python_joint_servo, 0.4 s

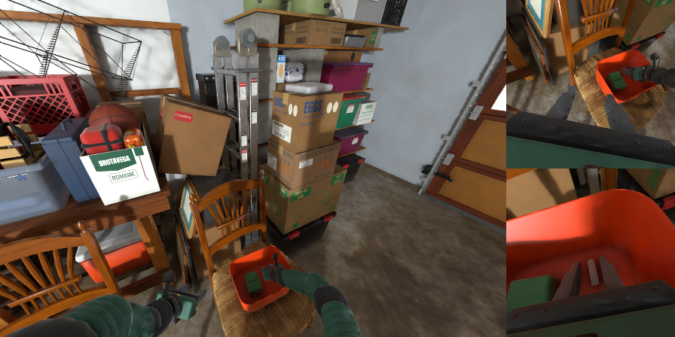R joints 21 102 35 51 28 -7 101, 733 -199 503, 66 13 -74, 19 -98 0, 34. L joints -22 20 -22 140 134 28 31, 503 124 826, 62 -25 -74, -38 -92 0, 54. Torso joints 514. Base. Head -10 30. Camera 123 -16 1526, 85 -15 -50, -17 -98 0
right.servo_j([0.362, 1.782, 0.610, 0.882, 0.485, -0.124, 1.770])
right.gripper.move(0.034)
left.servo_j([-0.391, 0.346, -0.390, 2.445, 2.342, 0.485, 0.543])
left.gripper.move(0.054)
torso.move(0.514)
base.move(0.000, 0.000, 0.000)
head.move(-0.176, 0.525)

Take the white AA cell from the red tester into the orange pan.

right.servo_j([0.472, 1.506, 0.618, 1.283, 0.483, -0.242, 1.826])
left.servo_j([-0.393, 0.352, -0.392, 2.446, 2.350, 0.491, 0.537])
torso.move(0.516)
head.move(-0.177, 0.525)
